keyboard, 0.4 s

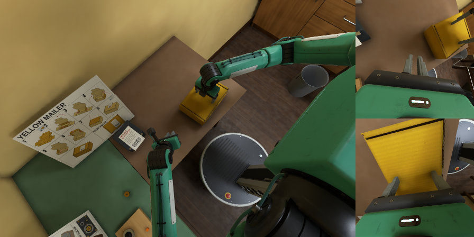R 99 807 372, 0 100 1, 78 1 -62, 90. L -76 767 160, 10 79 60, 94 -28 21, 14. Base. Camera 1694, -5 95 30, 100 6 0

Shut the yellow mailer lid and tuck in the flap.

L> a50 r4 s33 k10 e14 j31
